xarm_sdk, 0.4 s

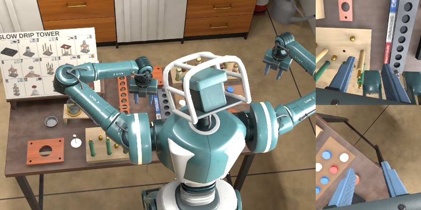R 438 -418 219, -1 0 -100, -58 -81 0, 44. L 347 163 225, -5 0 -100, -19 -98 1, 46. Base. Camera -739 278 1708, 58 -9 -81, -12 -99 3
right.set_servo_cartesian([438.4, -418.0, 219.2, 179.8, 0.3, -35.4])
right.set_gripper_position(340)
left.set_servo_cartesian([346.6, 163.0, 224.6, 179.4, 2.9, -11.1])
left.set_gripper_position(354)
base.move(0.0, 0.0, 0.0)

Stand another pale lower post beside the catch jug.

right.set_servo_cartesian([438.5, -417.6, 219.6, 179.8, 0.3, -35.4])
left.set_servo_cartesian([365.6, 262.2, 214.1, 179.6, 0.9, -11.1])
